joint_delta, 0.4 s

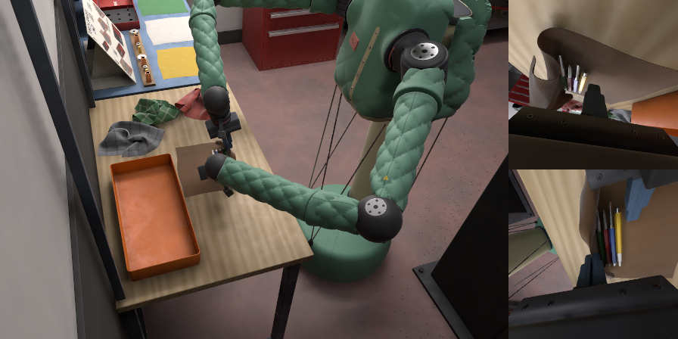R joints 91 22 -105 105 -82 76 -9, 645 67 940, -20 0 -98, 98 0 -20, 2. L joints 71 51 -91 105 109 -49 -49, 717 126 886, -7 -66 -75, 100 0 -9, 0. Torso joints 736. Base. Camera 966 1176 2011, -25 -65 -72, -95 31 5

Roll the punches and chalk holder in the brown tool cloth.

R500500500500500500500498 L498468491496480518532501 B500500500
